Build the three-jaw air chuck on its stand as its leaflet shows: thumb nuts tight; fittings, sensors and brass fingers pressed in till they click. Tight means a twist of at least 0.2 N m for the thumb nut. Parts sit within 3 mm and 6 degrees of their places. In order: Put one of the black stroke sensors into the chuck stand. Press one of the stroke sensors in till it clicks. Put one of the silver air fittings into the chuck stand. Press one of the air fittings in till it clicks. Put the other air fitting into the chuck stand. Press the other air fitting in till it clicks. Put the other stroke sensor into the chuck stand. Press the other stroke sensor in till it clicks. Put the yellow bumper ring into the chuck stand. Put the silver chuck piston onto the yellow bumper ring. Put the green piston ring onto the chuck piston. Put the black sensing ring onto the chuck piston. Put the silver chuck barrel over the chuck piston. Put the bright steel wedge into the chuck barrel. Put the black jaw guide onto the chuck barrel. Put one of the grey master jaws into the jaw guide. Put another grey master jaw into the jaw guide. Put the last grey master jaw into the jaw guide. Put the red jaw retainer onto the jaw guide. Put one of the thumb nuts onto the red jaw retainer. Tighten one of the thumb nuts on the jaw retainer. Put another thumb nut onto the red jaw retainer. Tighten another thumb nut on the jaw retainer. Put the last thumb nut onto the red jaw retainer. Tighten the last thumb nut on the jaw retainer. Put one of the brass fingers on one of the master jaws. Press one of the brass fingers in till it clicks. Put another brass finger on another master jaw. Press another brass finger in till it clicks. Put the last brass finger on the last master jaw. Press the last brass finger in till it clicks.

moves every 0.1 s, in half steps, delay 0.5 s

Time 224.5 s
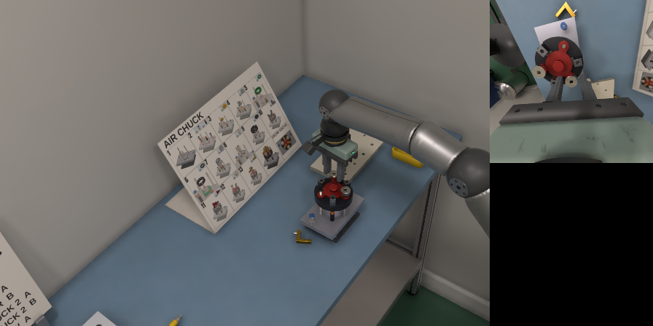C544 R530777519500600500418500557033e589711451

R500502500500460500500
R500500500
hold
R500500500500500500480
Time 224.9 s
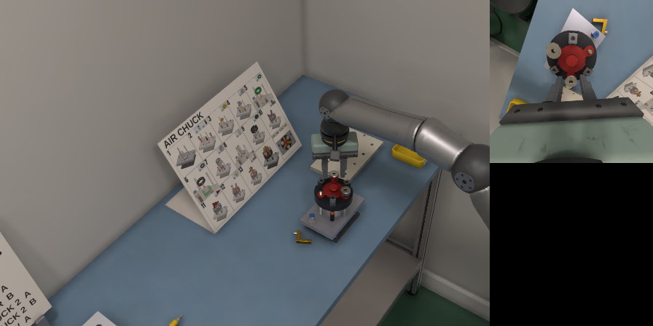C544 R530777519500600500402500482033e592710454

hold
hold
hold
R498500499500520500500
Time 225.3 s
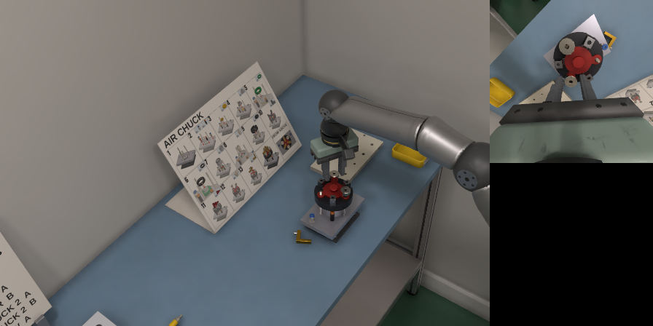C544 R530777519500600500406500465033e593711454

R498500499500562500500
R498500499500592500500
R498500499500600500500
R498500499500602500500
R498500499500602500500
